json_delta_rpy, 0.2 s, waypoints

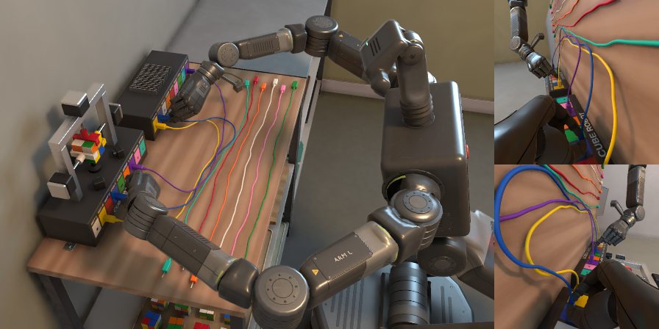R 729 -89 48, 78 21 -59, -27 96 -2, 0, tips 16 37 123, 16 59 126, 7 44 65, -10 41 58, -21 41 53. L 730 225 47, 78 -20 -59, 24 97 -1, 0, tips 16 -38 123, 16 -59 125, 7 -44 66, -10 -41 58, -22 -41 53. Base. Camera 276 922 930, 16 -69 -70, -97 -23 0

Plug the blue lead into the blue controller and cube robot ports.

{"right": {"position": {"x": 10.4, "y": -6.7, "z": -1.0}, "rotation": {"roll": 0.0, "pitch": 0.2, "yaw": -3.5}, "thumb": {"thumb_x": 1.0, "thumb_y": 12.0, "thumb_z": -5.0}, "index": {"index_x": 2.5, "index_y": -17.5, "index_z": -6.1}, "middle": {"middle_x": 0.0, "middle_y": 1.0, "middle_z": -2.0}, "ring": {"ring_x": 0.0, "ring_y": 0.9, "ring_z": -1.5}, "little": {"little_x": 0.0, "little_y": 1.2, "little_z": -1.4}}, "left": {"position": {"x": 9.0, "y": 4.9, "z": -1.1}, "rotation": {"roll": 0.4, "pitch": -0.1, "yaw": 2.9}, "thumb": {"thumb_x": 1.0, "thumb_y": -12.2, "thumb_z": -4.7}, "index": {"index_x": 2.0, "index_y": 17.0, "index_z": -6.0}, "middle": {"middle_x": 0.0, "middle_y": -1.0, "middle_z": -1.3}, "ring": {"ring_x": 0.0, "ring_y": -0.9, "ring_z": -0.7}, "little": {"little_x": 0.1, "little_y": -1.0, "little_z": -0.7}}}
